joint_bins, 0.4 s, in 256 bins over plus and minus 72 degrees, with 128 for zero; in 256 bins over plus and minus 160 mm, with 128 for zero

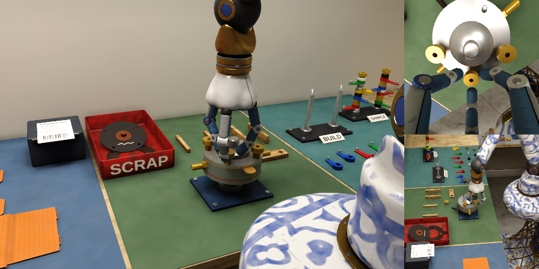R joints 38 22 42 129 -25 37 -167, 403 -6 122, 0 0 -100, -99 -16 0, 30, tips 0 -23 147, 20 11 146, -20 12 146. Torso joints 573. Base. Camera -65 379 429, 75 -52 -42, -56 -83 3

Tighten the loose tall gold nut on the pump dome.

129 129 130 128 126 129 125 53 128 128 128 128 128 128 128 128 128 128 128 128 128
